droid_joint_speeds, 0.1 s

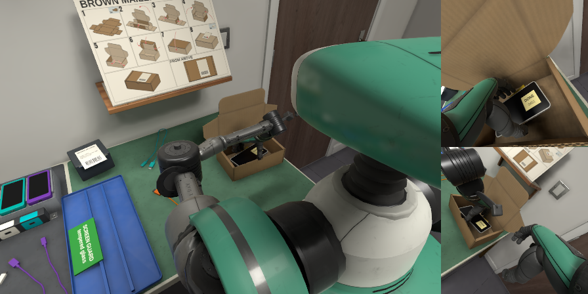R joints 79 95 -68 121 99 -46 -8, 465 -312 1024, 15 9 -98, 84 52 17, 66, tips 15 6 124, 24 87 126, 7 87 126, -10 40 66, -21 39 60. L joints 86 1 -93 82 44 -91 98, 514 -107 891, -1 0 -100, -96 -27 1, 77, tips 15 -1 124, 21 -93 125, 4 -93 125, -12 -92 122, -27 -92 108. Torso joints 251. Base. Camera -72 279 1502, 70 -32 -64, -43 -90 -2

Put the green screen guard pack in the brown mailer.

[0.00, 0.00, 0.00, 0.00, 0.00, 0.00, 0.00, 0.31, 0.000, 0.000, 0.000, 0.000, 0.000, 0.000, 0.000, 0.000, 0.000, 0.000, 0.000, 0.000, 0.000, 0.000, 0.000, 0.04, 0.01, 0.05, 0.03, 0.03, -0.05, -0.02, 0.21, -0.001, -0.014, 0.000, 0.000, 0.000, 0.000, 0.000, 0.000, 0.000, 0.000, 0.000, 0.000, 0.000, 0.000, 0.000, 0.000, 0.000, 0.000, 0.00]
